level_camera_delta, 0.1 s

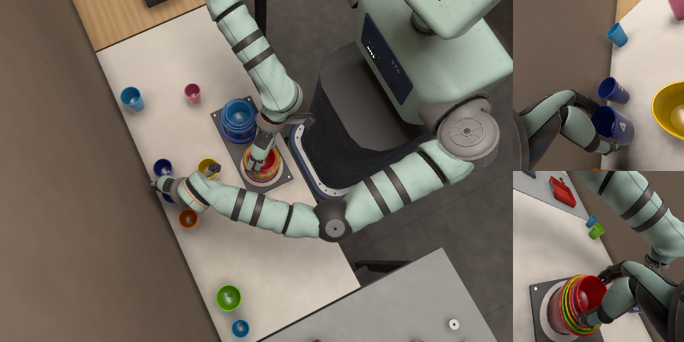R 4 944 246, 1 100 -1, -53 0 -85, 60, tips 13 4 105, 18 76 105, 3 76 105. L -224 988 169, -4 99 -9, 93 0 -37, 57, tips 14 -7 105, 18 -80 107, 4 -73 105. Base. Camera 1050, -1 98 22, 100 1 0

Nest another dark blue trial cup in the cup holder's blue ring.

R500499500500500500485t500503500i500498501m500500500 L500500500500500500484t499492500i500502500m500507500 B500500500
